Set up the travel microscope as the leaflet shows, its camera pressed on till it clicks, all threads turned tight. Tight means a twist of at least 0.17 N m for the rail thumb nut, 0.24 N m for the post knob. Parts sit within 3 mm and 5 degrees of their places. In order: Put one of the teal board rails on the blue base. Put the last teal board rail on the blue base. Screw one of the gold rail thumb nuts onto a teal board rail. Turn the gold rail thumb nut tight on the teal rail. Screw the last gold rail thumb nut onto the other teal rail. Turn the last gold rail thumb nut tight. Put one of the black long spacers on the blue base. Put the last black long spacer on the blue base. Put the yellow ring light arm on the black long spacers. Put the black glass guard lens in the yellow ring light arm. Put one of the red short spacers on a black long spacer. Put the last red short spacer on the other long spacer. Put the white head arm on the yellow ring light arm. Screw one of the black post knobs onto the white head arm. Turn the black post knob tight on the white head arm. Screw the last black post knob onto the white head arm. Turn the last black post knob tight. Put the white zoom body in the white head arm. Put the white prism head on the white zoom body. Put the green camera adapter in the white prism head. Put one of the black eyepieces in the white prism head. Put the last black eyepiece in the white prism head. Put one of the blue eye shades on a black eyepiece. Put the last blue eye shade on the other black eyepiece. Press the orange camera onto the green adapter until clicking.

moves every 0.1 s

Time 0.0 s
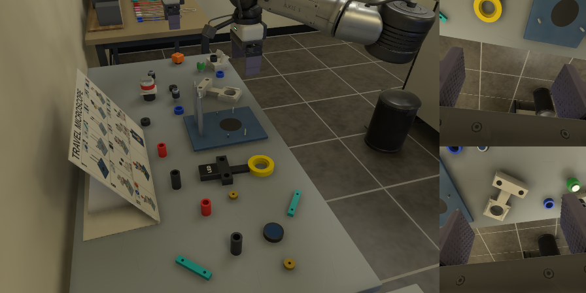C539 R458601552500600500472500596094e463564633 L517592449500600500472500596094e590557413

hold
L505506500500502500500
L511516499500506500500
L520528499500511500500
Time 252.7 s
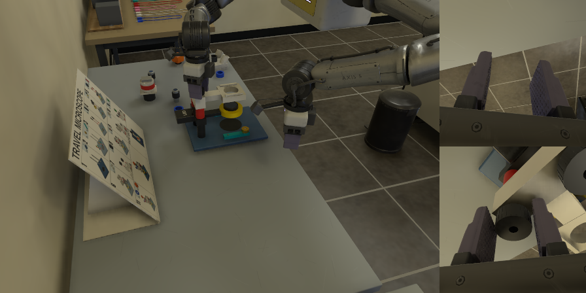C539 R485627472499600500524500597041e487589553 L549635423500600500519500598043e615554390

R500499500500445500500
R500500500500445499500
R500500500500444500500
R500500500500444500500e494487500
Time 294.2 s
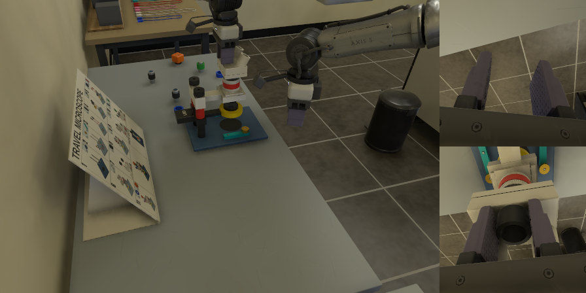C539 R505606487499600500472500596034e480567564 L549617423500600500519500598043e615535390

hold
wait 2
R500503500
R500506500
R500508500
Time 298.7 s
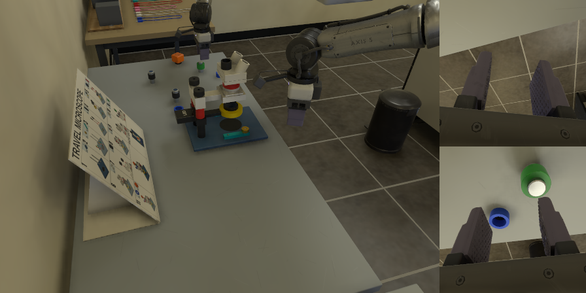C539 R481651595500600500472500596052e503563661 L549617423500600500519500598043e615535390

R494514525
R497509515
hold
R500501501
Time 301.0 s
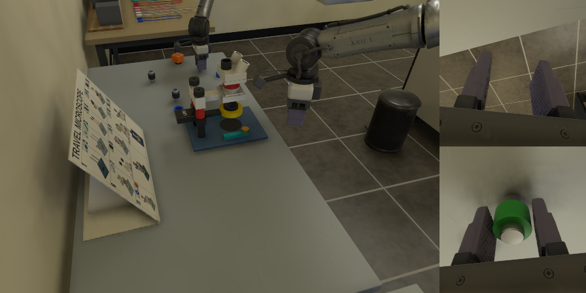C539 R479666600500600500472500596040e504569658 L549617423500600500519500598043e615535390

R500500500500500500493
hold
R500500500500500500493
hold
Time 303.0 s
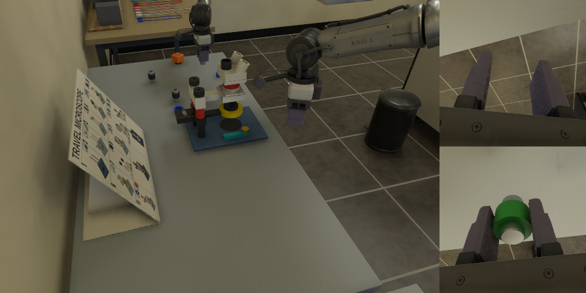C539 R482648583499600500472500596035e498566655 L549616423500600500519500598043e615535390

R511469456500500499500
R511468455
R510468455
R510469456e478502466
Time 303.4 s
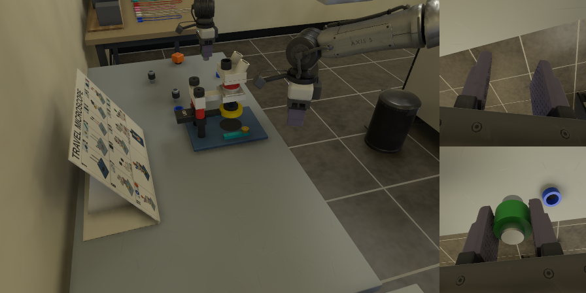C539 R487635564500600500472500596035e491568643 L549617423500600500519500598043e615535390

R510469457e477500463
R510469456e478500460
R510469456e480500457
R511468455e481498455
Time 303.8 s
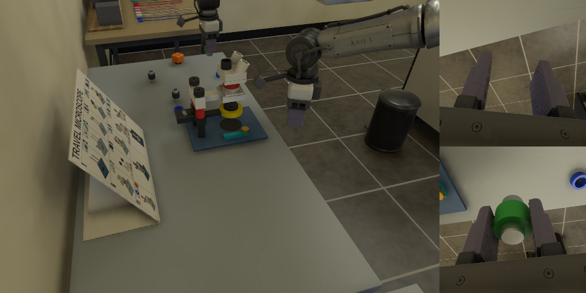C539 R492621546500600500472500596035e482568627 L549616423500600500519500598043e615535390

R511468456
R510468456
R510469456
R510470455
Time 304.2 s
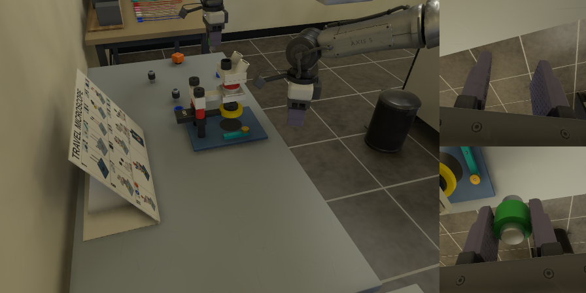C539 R496610530500600500472500596035e475566606 L549617423500600500519500598043e615536390

R511471454
R511475453
R511479451e499488447
R512486451
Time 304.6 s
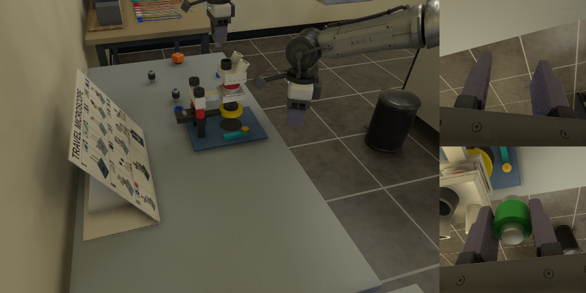C539 R500598510500600500472500596035e474562584 L549617423500600500519500598043e615535390

R511493454
R510500461
R508503469
R505506479
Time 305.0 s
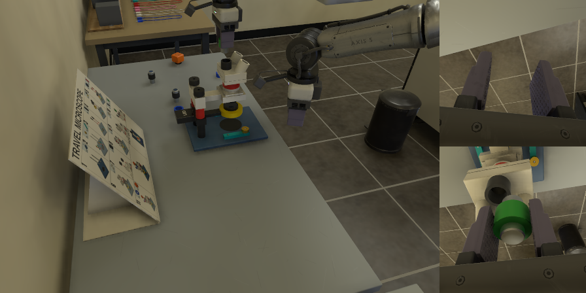C539 R505596491500600500472500596035e477561567 L549617423500600500519500598043e615535390

R502508488
R501507495
hold
hold
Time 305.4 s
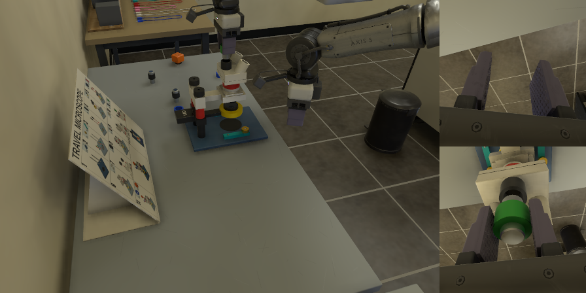C539 R506599487500600500472500596035e479562564 L549617423500600500519500598043e615535390

hold
R500504500
R500509500
R500511500
R499511501
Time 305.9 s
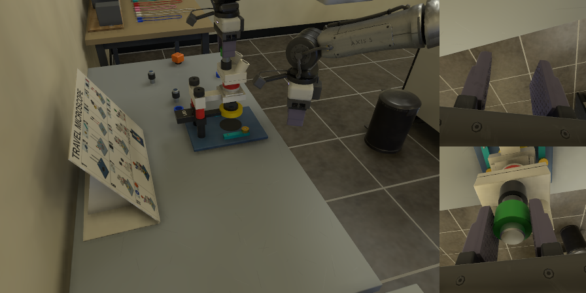C539 R506602487500600500472500596035e479564564 L549617423500600500519500598043e615535390

R499511500
R500511500
R500507500500500501500
R500502500
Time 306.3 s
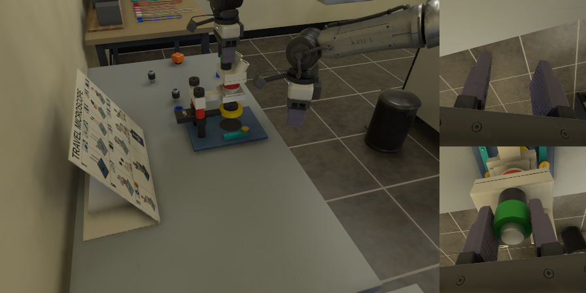C539 R506605487500600500472500596035e480566565 L549617423500600500519500598043e615535390

hold
hold
R500501500500500500512
hold
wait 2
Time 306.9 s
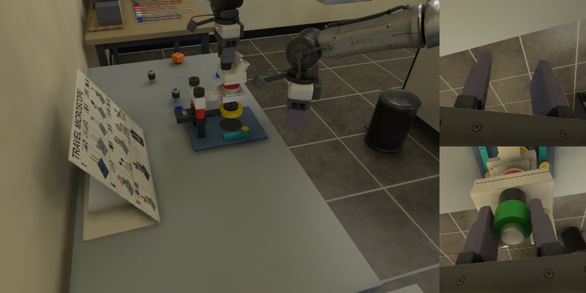C539 R506606487500600500472500596039e480566565 L549617423500600500519500598043e615535390

hold
hold
R500493500
R500481500
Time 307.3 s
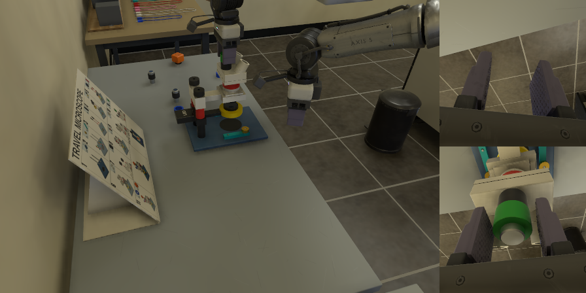C539 R506605487500600500472500596047e480566564 L549617423500600500519500598043e615535390

R495469506
R487463516500500501500e485470514
R479464527500501503500e480460526
R473468535499501503500e482466536
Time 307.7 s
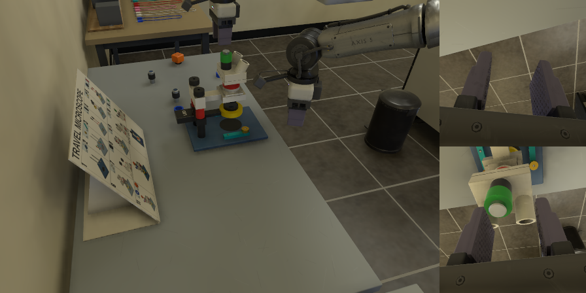C539 R501591493497600500473500596047e474554570 L549616423500600500519500598043e615535390

R470480540499500503500
R468496543499500504500
R468512542499500504500
R470525539500500504500
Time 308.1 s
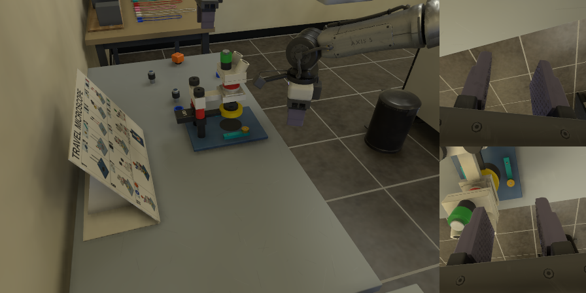C539 R488588511492600497473500596047e470550590 L549617423500600500519500598043e615535390

R472533537500500503500
R473536535499500503500
R473537535499500504500
R474536534499500504500
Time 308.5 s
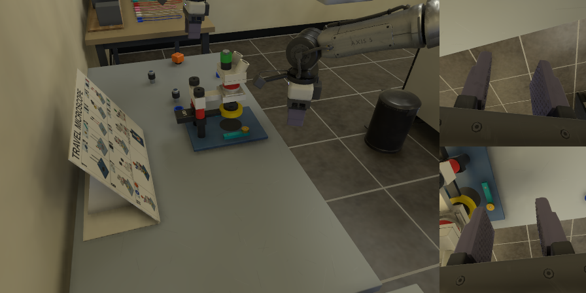C539 R476602525487599496473500596047e472557608 L549617423500600500519500598043e615535390

R474537534499500503500
R474537534499500503500
R473537535499500504500
R474536535499500504500
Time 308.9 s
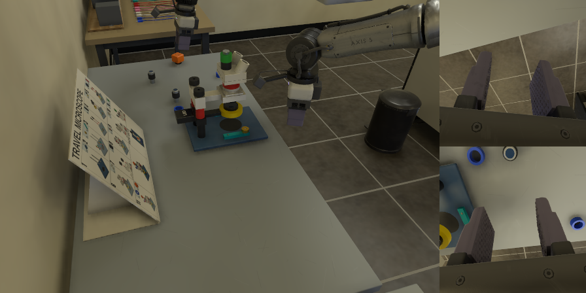C539 R467616538483598495473500596047e478562623 L549617423500600500519500598043e615535390

R474536535499500504500
R474537534499500504500
R473537534499500503500
R473536534499500503500
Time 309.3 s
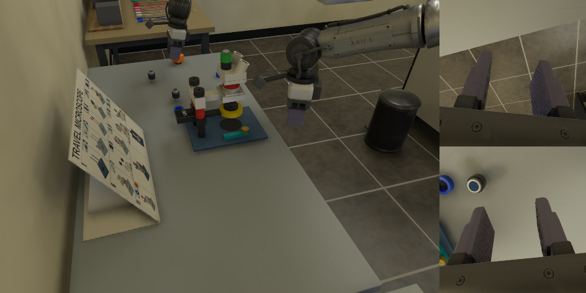C539 R455632552478597494472500596047e484566633 L549617423500600500519500598043e615535390

R473536534499500504500
R474536535499500504500e509506511
R476534533499500503500
R477531530499500503500
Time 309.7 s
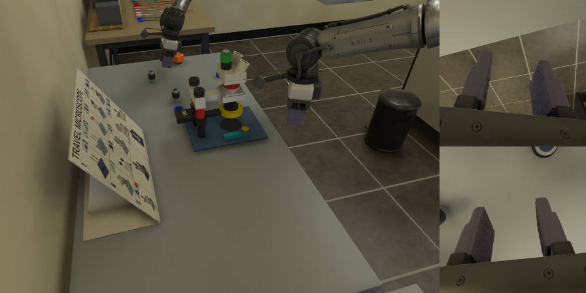C539 R443649569473596492472500596047e488569638 L549617423500600500519500598043e615535390

R481526524500500503500
R487519517500500502500
R492511510
R496504505500500501500
